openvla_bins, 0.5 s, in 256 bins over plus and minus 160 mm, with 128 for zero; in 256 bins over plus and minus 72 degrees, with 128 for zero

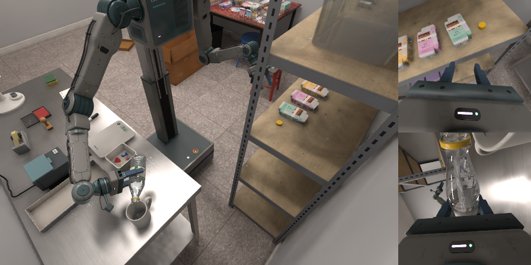R -248 177 873, 80 -19 56, -31 68 67, 56. L 361 -256 1141, 44 89 12, -89 45 -9, 46. Camera 1740, -3 -65 -76

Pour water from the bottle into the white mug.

128 127 126 130 128 128 121 128 128 128 128 128 128 107
